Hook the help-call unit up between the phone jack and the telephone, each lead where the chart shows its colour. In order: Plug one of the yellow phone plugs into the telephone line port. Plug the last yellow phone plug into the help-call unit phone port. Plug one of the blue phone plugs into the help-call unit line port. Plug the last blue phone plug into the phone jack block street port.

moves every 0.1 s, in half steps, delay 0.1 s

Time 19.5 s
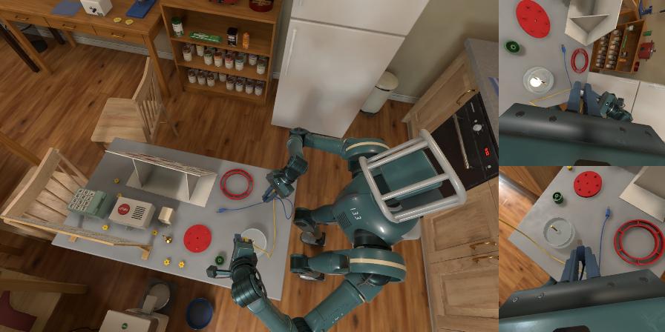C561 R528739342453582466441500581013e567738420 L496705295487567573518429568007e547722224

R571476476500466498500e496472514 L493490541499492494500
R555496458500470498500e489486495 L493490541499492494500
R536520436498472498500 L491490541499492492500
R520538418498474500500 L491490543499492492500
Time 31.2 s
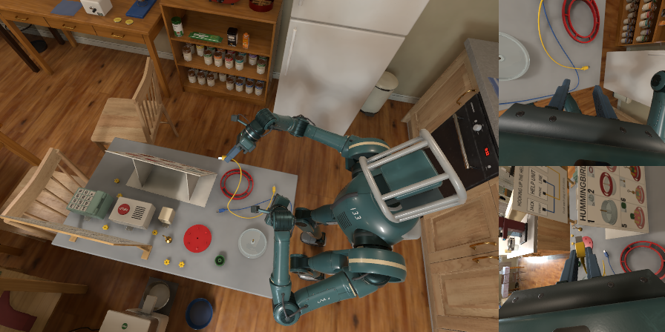C561 R485704369435563458502558582015e564722425 L532734336500583555542450576044e539731243

L511526546488532515500
R500500500 L511526544488532515500
L511528544488532515500
L511526546488532515500
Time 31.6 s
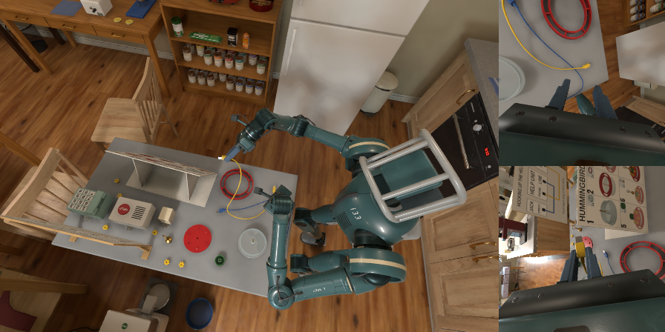C561 R485704369435563458502558582015e564722425 L535740346502588547565463566044e535730255

L511526546488532517500
L511526544490532517500
L511526544490532515500
L511526546488532515500
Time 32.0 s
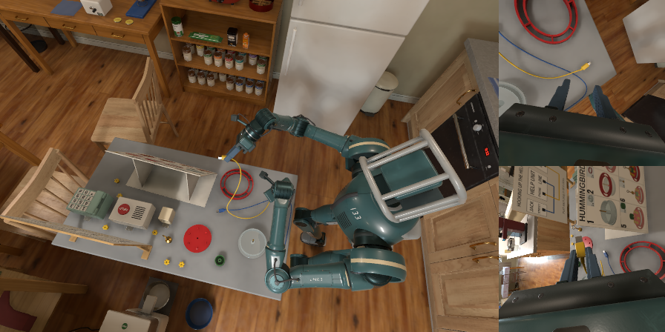C561 R485704369435563458502558582015e564722425 L537746356502593538583477550044e533728266

L511526546488532515500
L511526546488530515500
L509526543490530515500
L507534541490528513500
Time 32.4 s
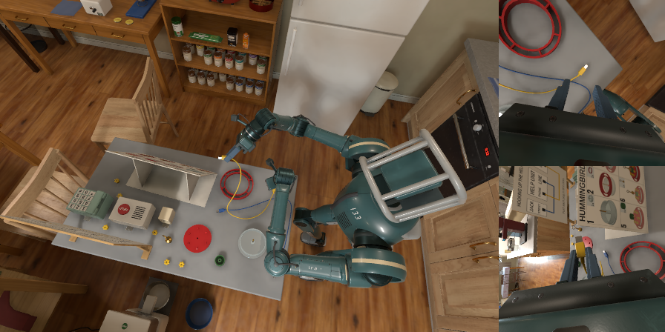C561 R485704369435563458502558582015e564722425 L540752366500596529595491530044e533725278

L506544535493522511500
L503556529495516509500
L502568520
L500570514
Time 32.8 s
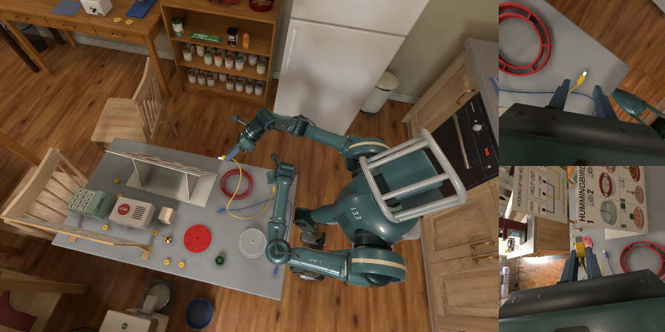C561 R485704369435563458502558582015e564722425 L541763373496597524599500515044e535726287

L499558510500500500500
L499542506
L500524504
L500512502
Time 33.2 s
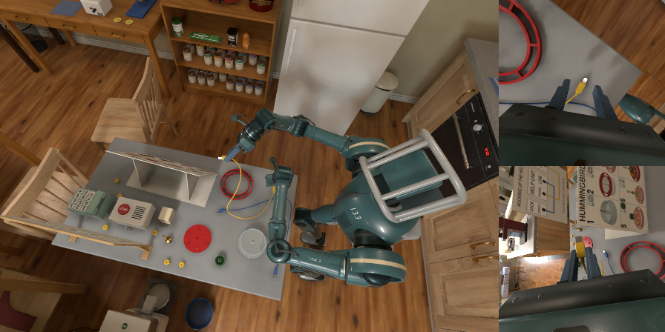C561 R485704369435563458502558582015e564722425 L541774375497597523599500515044e537731288

hold
hold
hold
L500504502500506500481
L502508504502514500500
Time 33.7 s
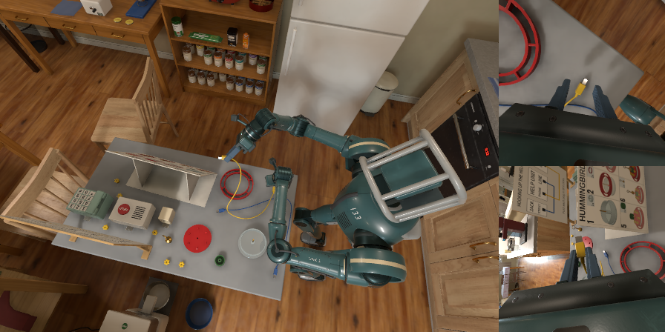C561 R485704369435563458502558582015e564722425 L540775375496597523599500515044e537732288

L505516509502520500500
L505520509500524500500
L507524509500528500500
L507526511500526500500
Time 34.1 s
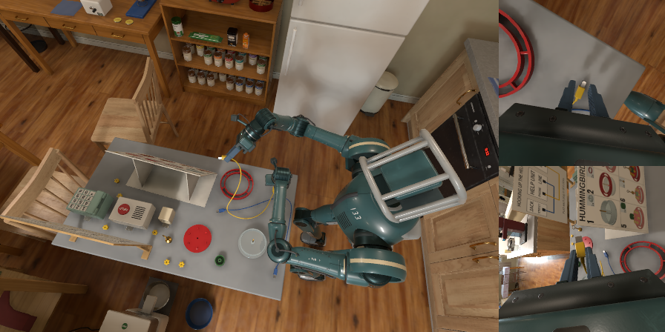C561 R485704369435563458502558582015e564722425 L541778377500597524600500501025e537733289

L503524508500518500500e507516507
L501520506500510500500
L502516504
L502512504502502500475
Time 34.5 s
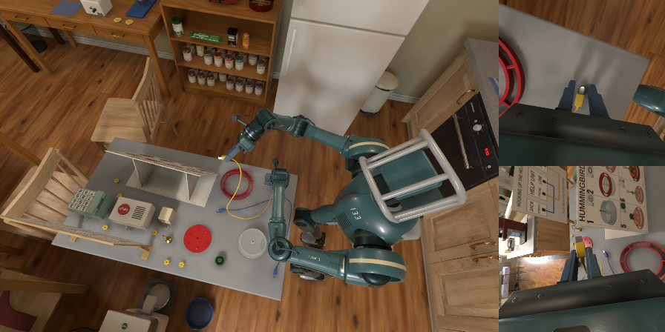C561 R485704369435563458502558582015e564722425 L542783378503597524599500487025e539736290

L500508502
L500504500
L500502500
hold
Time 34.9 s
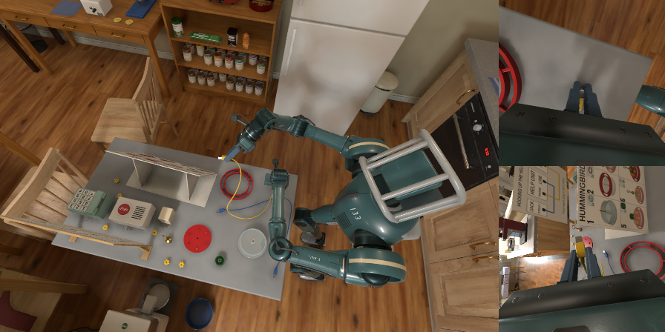C561 R485704369435563458502558582015e564722425 L542785379503597525599500486008e539737290

hold
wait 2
L500490500
L498476498500498498500
R507502505500504500500 L495456491502494496500
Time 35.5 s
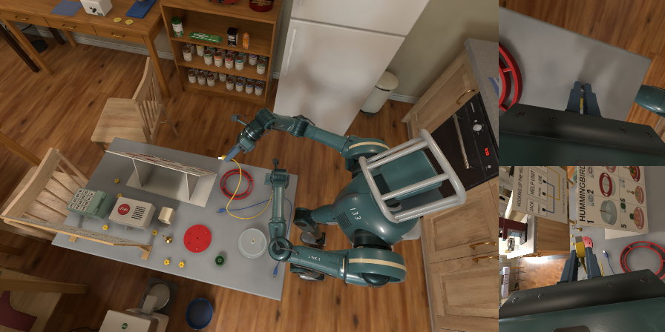C561 R485704369435563458502558582015e564722425 L542784379503597525599500486007e539736290

R515504512500508500500 L490442485505490495500
R524508519500512500500 L483430474509486489500
R530510522500514500500 L480424465514480486500
R533510526500516500500 L474420461516476484500
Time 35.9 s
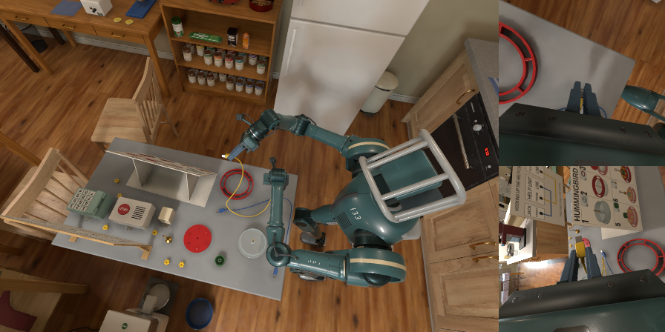C561 R488705372432563462508558581015e566723427 L539770375507595531600494495007e536733285

R537512529500518500500 L473418459516474482500
R539512531500518500500 L473420457516474482500
R539512531500518500500 L473420455516474482500
R539512531500518500500 L471424454516474482500
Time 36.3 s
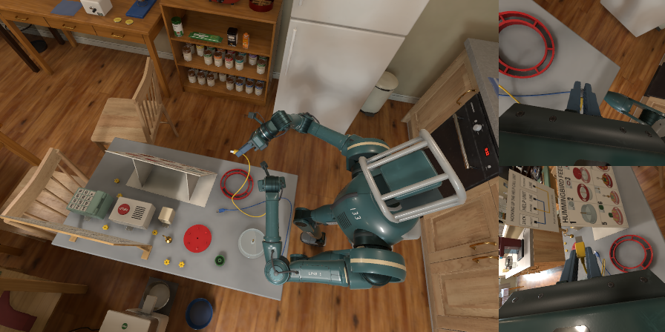C561 R497708379427562472519558579015e572726433 L533752365511589544597481513007e534730272

R539514529500518498500 L471432454516476482500
R535512528500518498500 L469438452516476482500
R533510526500516500500 L470440448516474482500
R526508519500512500500 L470442446516474482500
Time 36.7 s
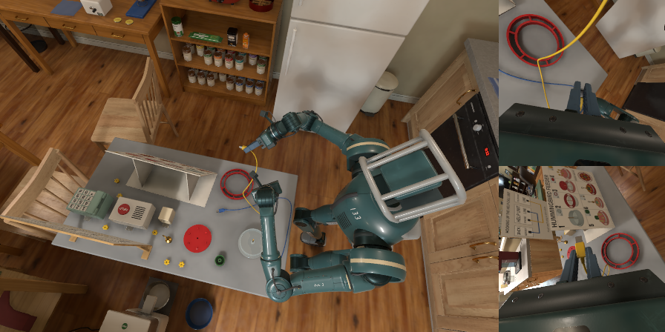C561 R505710385424562482530558576015e578728438 L527737354513581558590465528007e534728260

R518506514500510500500 L470444448516474484500e512504451
R509504507 L468444448516474482500
L468444448516474482500
L468442446516474482500
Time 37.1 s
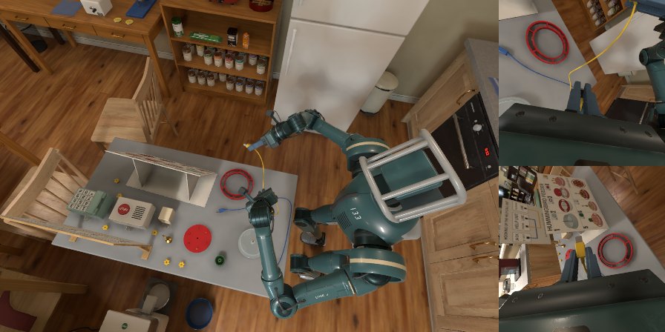C561 R508712388423562487534558574015e582728441 L520725343510571570577450540007e536729248

L470442446516474484500
L468442448516474484500
L468442448516476482500
L468446448516476482500
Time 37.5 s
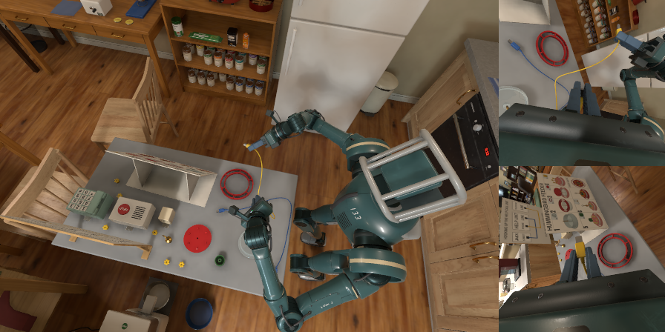C561 R508712388423562487534558574015e582728441 L513712331504561579561435546007e539727239

L471452454514478486500
L476462465511482489500
L485472476509488493500
L491486487505494495500
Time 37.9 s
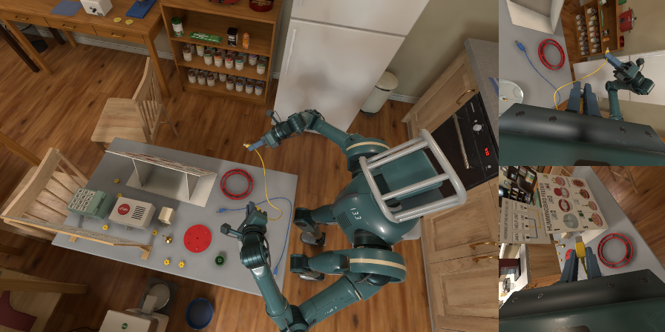C561 R508712388423562487534558574015e582728441 L507702322497552585546425547007e542725232

hold
L500500500
hold
hold
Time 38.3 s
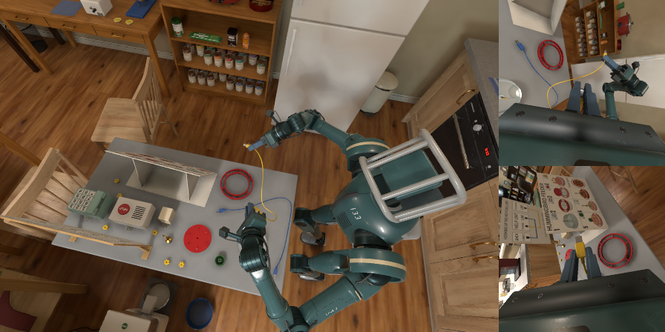C561 R508712388423562487534558574015e582728441 L507701321497551586544424547007e542725231

hold
hold
R500492500 L500494500
R500482500e496486496 L500482500e500484500
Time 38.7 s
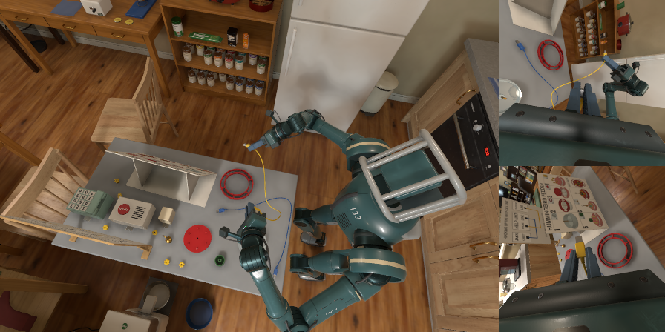C561 R508711388423562487534558574015e581728441 L507701321497551586544424547007e542725231

R500468500e498470496 L500468500e502470500
R500458500e500458498 L500458500e502458500
R500450500e498450500 L500450500e500452500
R500444500e494448499 L500444500e498448502
